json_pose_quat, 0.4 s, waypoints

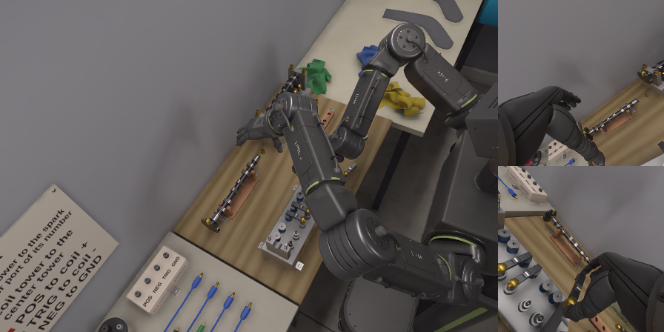R 470 6 168, 0 -1 -100, 99 12 -1, 39, tips 13 4 105, 13 74 105, 6 38 53, -9 35 47, -18 35 43. L 565 87 374, 0 0 -100, -100 0 0, 81, tips 13 10 103, 18 -89 104, 3 -90 105, -11 -90 102, -24 -88 86. Base. Camera 274 560 1108, 33 -45 -83, -88 -46 -10
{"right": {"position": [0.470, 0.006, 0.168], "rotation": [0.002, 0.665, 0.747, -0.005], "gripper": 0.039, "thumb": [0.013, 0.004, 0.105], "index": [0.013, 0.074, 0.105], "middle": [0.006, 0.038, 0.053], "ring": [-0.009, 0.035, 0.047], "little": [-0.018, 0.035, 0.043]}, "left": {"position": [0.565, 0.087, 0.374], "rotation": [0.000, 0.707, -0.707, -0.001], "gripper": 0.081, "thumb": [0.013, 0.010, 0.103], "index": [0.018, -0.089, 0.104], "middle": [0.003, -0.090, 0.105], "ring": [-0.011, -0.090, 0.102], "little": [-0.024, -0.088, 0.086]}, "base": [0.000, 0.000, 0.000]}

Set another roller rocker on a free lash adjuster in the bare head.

{"right": {"position": [0.451, 0.043, 0.122], "rotation": [0.000, 0.730, 0.684, -0.002], "gripper": 0.025, "thumb": [0.014, 0.024, 0.103], "index": [0.014, 0.054, 0.104], "little": [-0.018, 0.034, 0.043]}, "left": {"position": [0.565, 0.088, 0.374]}}
